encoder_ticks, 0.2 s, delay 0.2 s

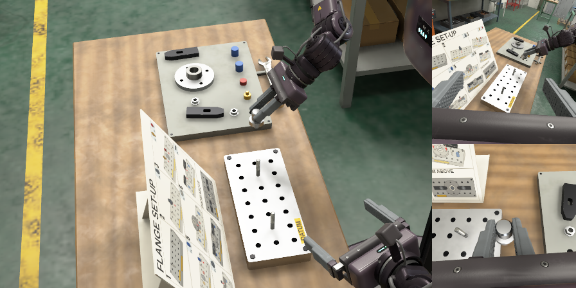R joints 37 76 -97 137 37 -63 -115, 404 -239 125, 72 -10 -68, -14 -99 0, 22. L joints 44 75 -38 89 -66 58 -140, 492 271 340, 11 -95 -28, -98 -15 13, 110. Torso joints 844. Base. Camera 901 826 1208, -24 -66 -71, -93 38 -4
2470,2911,948,3605,2465,1337,745,22,2552,2897,1619,3063,1298,2708,454,110,844,0,0,2048

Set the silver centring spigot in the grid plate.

2512,2777,1040,3562,2177,1320,856,0,2550,2899,1621,3065,1300,2709,455,110,844,0,0,2048
